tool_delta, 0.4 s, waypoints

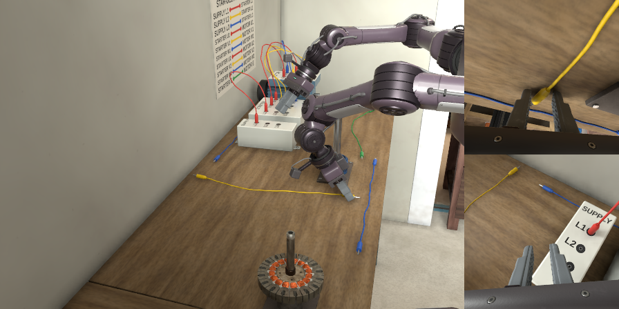R 138 512 1422, -61 77 -21, -33 0 94, 21. L 289 651 1089, 53 85 2, -3 0 100, 27. Base. Camera 667, -2 43 90, 100 5 0

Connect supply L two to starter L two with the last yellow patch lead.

R500500501 L500500500500500500473 B499500500
